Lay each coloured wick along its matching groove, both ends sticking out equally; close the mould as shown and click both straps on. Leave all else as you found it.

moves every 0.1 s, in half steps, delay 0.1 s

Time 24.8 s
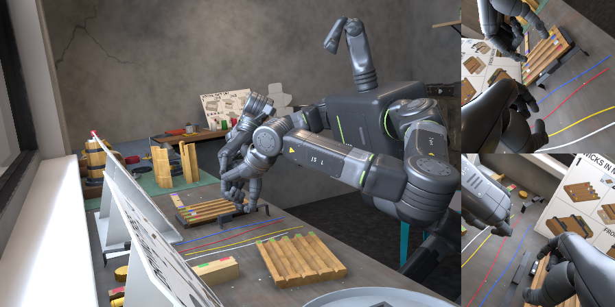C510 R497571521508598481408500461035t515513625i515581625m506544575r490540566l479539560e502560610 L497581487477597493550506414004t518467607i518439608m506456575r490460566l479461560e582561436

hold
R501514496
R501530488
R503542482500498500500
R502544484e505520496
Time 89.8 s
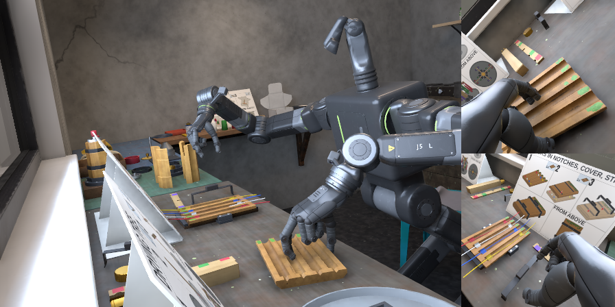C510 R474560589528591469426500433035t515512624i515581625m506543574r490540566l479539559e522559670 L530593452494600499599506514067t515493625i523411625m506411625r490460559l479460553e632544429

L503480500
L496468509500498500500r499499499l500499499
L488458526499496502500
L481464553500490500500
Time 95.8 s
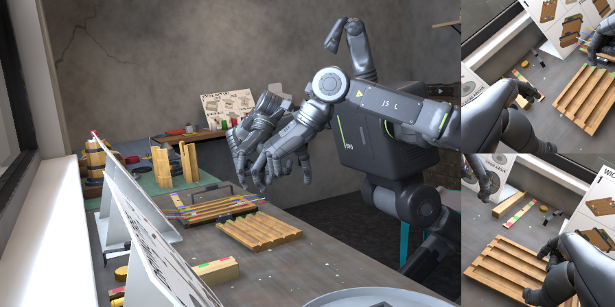C510 R509569504510596473412496453035t515512624i515581625m506543574r490540566l479539559e503556599 L522558461501598518600499500079t515501624i523406626m506406625r490460566l479461560e613543427

R513500479 L517478446508522499500
R506500495 L511484464506514499500
R502498501 L506490482503508500500
L503496492500504500500
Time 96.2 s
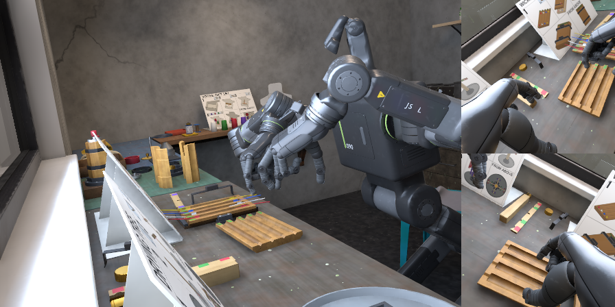C510 R512570498509596473411495455035t515512624i515581625m506543574r490540566l479539559e505555591 L525554448504597525599500484079t515501624i523406626m506406625r490460566l479461560e616543427

L502498501
hold
R500498503
hold
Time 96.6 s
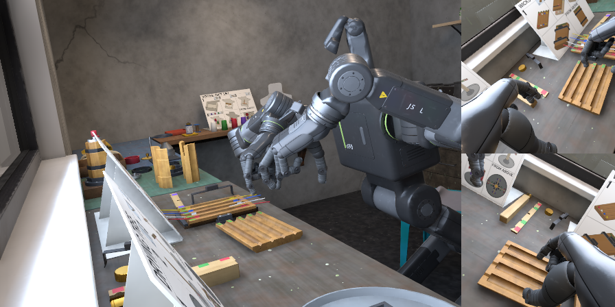C510 R512570497509596473411495455035t515512624i515581625m506543574r490540566l479539559e505555591 L526554447504597525598500482079t515501624i523406626m506406625r490460566l479461560e616543427

R500498503500502500500
R499498504 L499496504
hold
R499498504
hold
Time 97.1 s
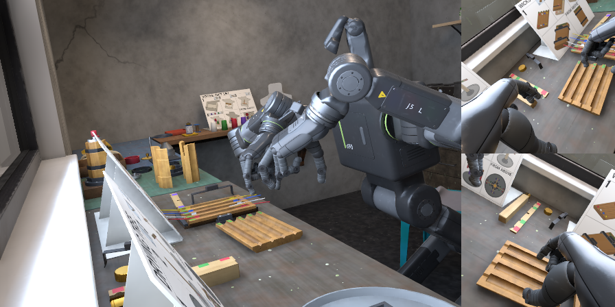C510 R512570498508596473411495455035t515512624i515581625m506543574r490540566l479539559e505555591 L526554447504597525598500482079t515501624i523406626m506406625r490460566l479461560e616543427

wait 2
Rt500498501i501504501m500500504
Rt500490501i503512501m499505522
Rt500482500i505516500m498522541
Rt500480498i506519498m498554543
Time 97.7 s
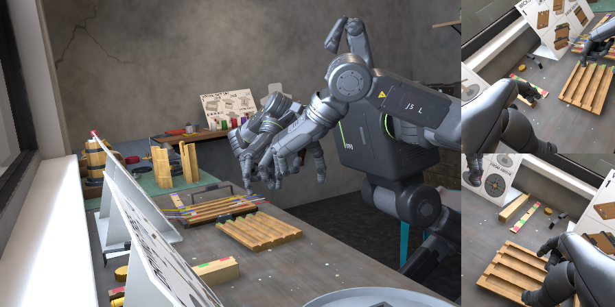C510 R512570498508596473411495455054t515502625i518593626m505549600r490540566l479539559e505555592 L526554447504597525598500482079t515501624i523406626m506406625r490460566l479461560e616543427

Rt500486498i505513498m499552525
Rm503538507
Rm502516500
Ri501500500
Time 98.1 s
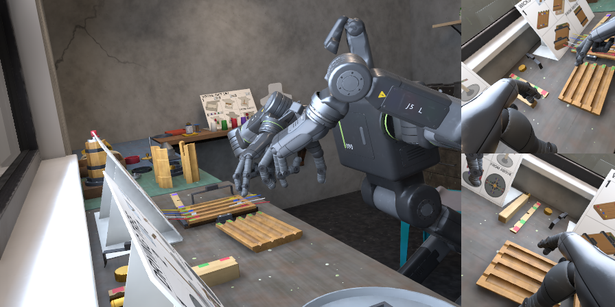C510 R512570498508596473411495455096t515488623i523606624m505603626r490540566l479539559e505555592 L526554447504597525598500482079t515501624i523406626m506406625r490460566l479461560e616543427

hold
Lt500501500i500498500m500499500r500501501
Lt500504500i499494500m499496500r500502512l500501504
Lt500508499i498491499m498492500r498491538l501500525
Lt500509499i498491498m498490500r497460552l497477545
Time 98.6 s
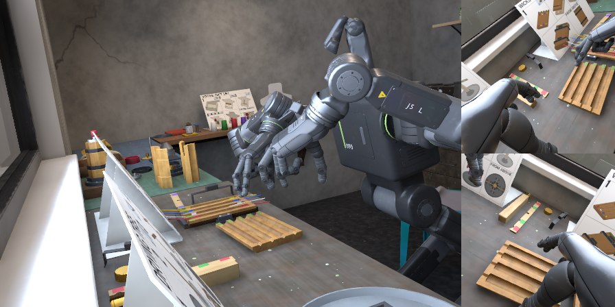C510 R512570498508596473411495455096t515488623i524606624m506606626r490540566l479539559e505555592 L526554447504597525598500482086t515504624i523401626m506403625r490462575l479462563e616543427

Lt500507499m499492500r496436539l491443539
Lr499452515l493442516
Lr501477500l496463496
Lr501488498l500485494
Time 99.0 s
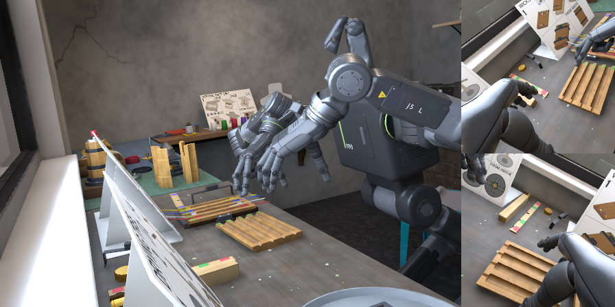C510 R512570498508596473411495455096t515488623i524606624m506606626r490540566l479539559e505555592 L526554447504597525598500482096t515512623i521394624m504394625r487401623l472403606e616543427

Rt500502501i500497501m500498500 Ll500493497
R502510501505500504500t500508501i500492501m500492500 Lr500495499l501496498
R502524501511500508500t500511501i500489501m500489500
R501536498519500511500t500512503i500494501m500495500r500500499e505488479
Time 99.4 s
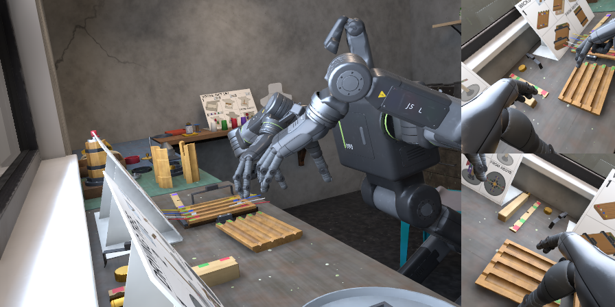C510 R512573498506597477411495455089t515494624i524597626m506598626r490540566l479539559e505555590 L526554447504597525598500482096t515512623i521394624m504394625r487393622l472396602e616543427

R501544498523500512500t500499501i500500499r499500500e507484473
R501548498523500512500t500498500i500499500m500498500r500500501e507480473
R501548498521500513500r500500501e507474473
R500538500513500509500t500500499e505470484
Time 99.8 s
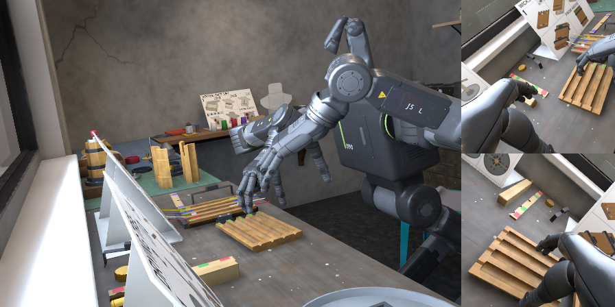C510 R511582498498600492411495454084t515497625i524595626m506596626r490540566l479539559e506552587 L526554447504597525598500482096t515512623i521394624m504394625r487393622l472395602e616543427

R502530501506500505500t500501499i500499500e501474491
R502528501t500502500e501476496
R502528501t500511501i500495500m500494499r500500499e500480497
R500524503500500500500t501527501i499487501m500485499r500500497l500501498e501492498
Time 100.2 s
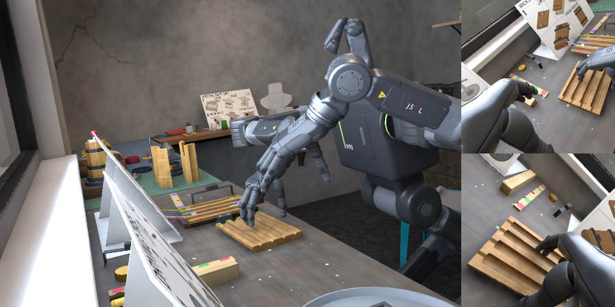C510 R511590497495600497411494454077t515501625i524593626m506593625r490540566l479539559e506545585 L526554447504597525598500482096t515512623i521394624m504394625r487393622l472395602e615543427

R500520503t500501500i500499500m500499500r500500499l500501500
R500510503t500492498i500505499m500506500r500500501l500500501
R500510503t500491498i500506499m501507500
Rt500495499
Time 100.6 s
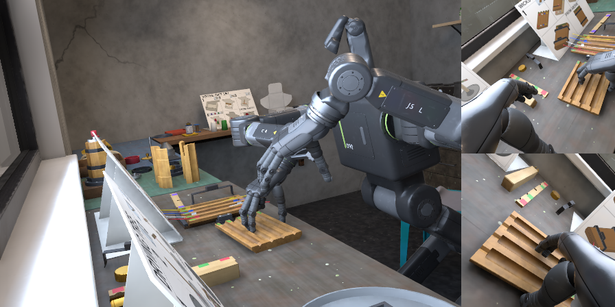C510 R511593497495600497411494454078t515500624i524594625m506593625r490540566l478539559e506546585 L526554447504597525598500482096t515512623i521394624m504394625r487393622l472395602e616543427

Rt500499500i500501500
Rt500505500i500497500m500497501
Rt500506500i500495500m500495500
Rt500506500i500495500m500495500
Rt500506500i500495500m500495500
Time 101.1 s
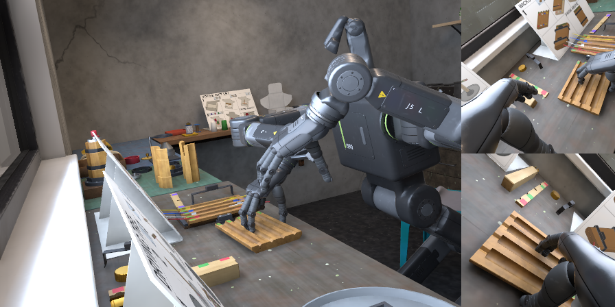C510 R511593497495600497411494454075t515502624i523592625m507593625r490540566l478539560e506546585 L526554447504597525598500482096t515512623i521394624m504394625r487393622l472395602e616543427

Rt500506500i500499500m500495500
Rt500501500
Rt500509500i500494500
Rt501528498i499485500m499487499r500500497l501500498
Rt503544491i499476499m499479497
Rt504549488i498474498m499476496r500500497l501500497
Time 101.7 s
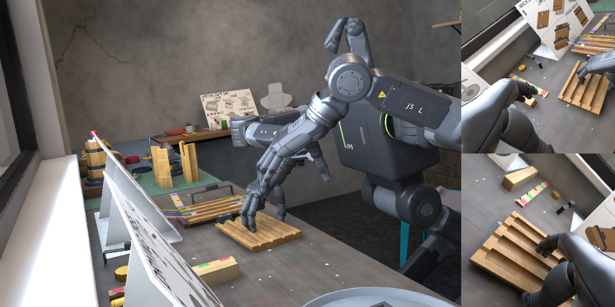C510 R511593497495600497411494454067t515507624i524589625m506590625r490540564l479539558e506546585 L526554447504597525598500482096t515512623i521394624m504394625r487393622l472395602e616543427

Rt504549487i498473497m500475495r500500497
Rt504548487r500500497l501500497
Rr500500497
Rr500500497l500500498
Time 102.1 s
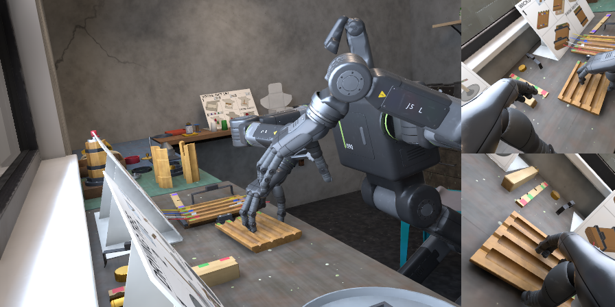C510 R511593497495600497411494454067t515508625i523589625m506590625r490540561l479539555e506546585 L526554447504597525598500482096t515512623i521394624m504394625r487393622l472395602e616543427

Rm499475495r500501497l500500498
R502498501 Lt500498501i500507501m500503500r500503500l500502501
R500488503r500501498l500501498 L497494510500502503500t500492501i500513501m500508500r500509500l500506503
R500474503 L494490522501506506500t500488501i500515501m500512500r500512500l500508504
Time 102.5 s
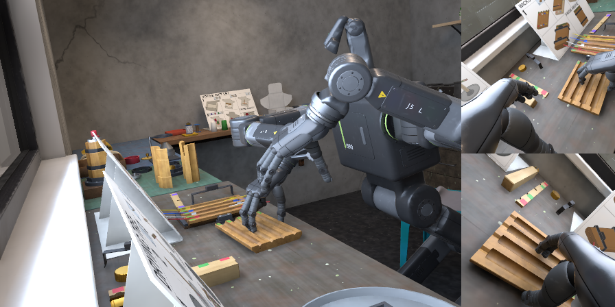C510 R511593497495600497411494454067t515508625i523589625m506590625r490541558l479539553e506546585 L525554447504597525598500482096t515511623i521399625m504396625r487396622l472397603e616543427

R500454503 L490484535501510506500t500487501i500513500m500512500r500512500
R502438501r499501499l500501499e501464498 L487480542501514508500i500513500m500512500r500512500l500504502
R499424504499498502500e502446501 L482476549502516511500i500512500m500512500r500512500l500507503
R497414510496496502500e499444512 L480474555503518512500t500497498i500512500m500512500r500512500l500512503
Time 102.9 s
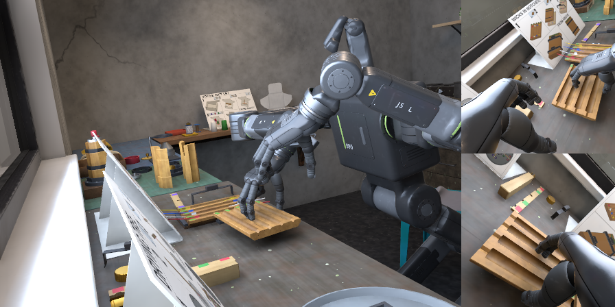C510 R511583497495600497411494454067t515508625i523589625m506589625r490541557l478541551e506542585 L522551454501596526596506474066t515496625i521418625m504412625r487412622l472405607e613543427

R488424523490486503500r500502499l500501500e488464541 L478472558503518512500t500492499i500505500m500512500r500512500l500515502
R479440536486476505500 L476474560502518514500t500490500i500505500m500511500r500510500l500513500e472496502
R471456543482472507500 L475474561504518515500t500488500m500505500r500505500l500509500
R471468546480470507500 L478472561505520514500t500489500m500503500r500503500l500504500
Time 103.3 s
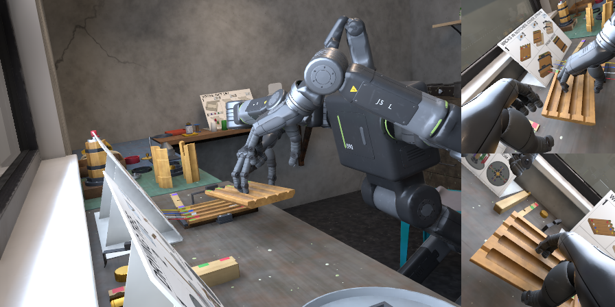C510 R508569502493599489418488444067t515508625i523589625m506589625r490543556l478542551e504534594 L517545466496596529591516462046t515488624i521427625m504427625r487426622l472423609e606542428

R473476544481470506500 L478474558503520512500t500496500i500503500m500502500l500502500
R473478544481470506500 L479474556502518514500t501483497i500511498m500507499
R473478544480470507500 L479474556504518515500t500497500i500499500m499500500
R471476546480470507500 L478474558505520514500i500496500
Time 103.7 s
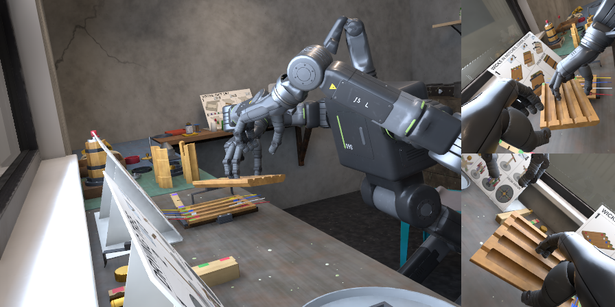C510 R501564511492596473433475430067t515508625i523589625m506589625r490543556l478542551e500538614 L512540479490594532582526449025t515473623i521435624m504432625r488428622l472426609e598543429

R471478546482470507500e508520590 L478474558503520512500i500494501m500497500
R469478546482470507500e514518587 L478474558503518512500
R469478546481470506500e517520582 L478472558502518514500
R470478545481470506500e520518574 L478474558502518514500e455494517
